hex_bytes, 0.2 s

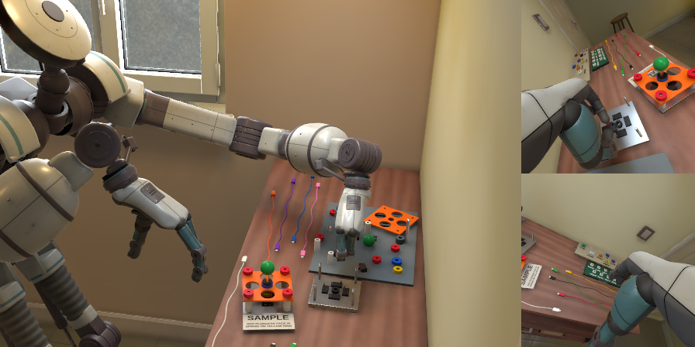R -170 741 1108, 0 100 0, 92 0 -40, 119, tips 21 -14 152, 30 130 154, 6 130 155. L 209 962 1463, -7 100 2, 7 -1 100, 6, tips 24 -38 133, 27 -72 136, 9 -56 78. Base. Camera 1059, 0 45 89, 100 -1 0

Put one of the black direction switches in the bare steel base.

8008008008008008000008008008008008008008008008008087568767F77FE835FFF800800800800800800800800800800800800
